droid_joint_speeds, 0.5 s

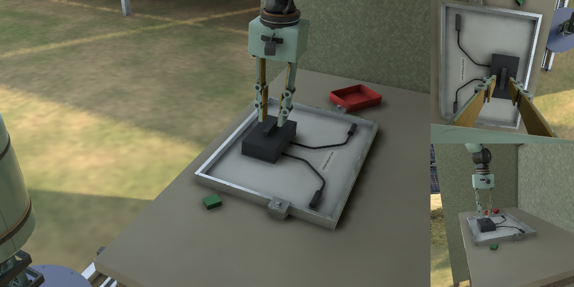R joints 55 41 100 0 39 -55, 484 -645 95, 0 0 -100, 0 100 0, 40. Torso joints 166. Base. Camera -409 -972 635, 73 40 -56, 48 -88 -1

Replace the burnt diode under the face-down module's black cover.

[0.01, 0.04, 0.03, 0.00, -0.07, -0.01, 0.77, 0.000, 0.000, 0.000, 0.000]
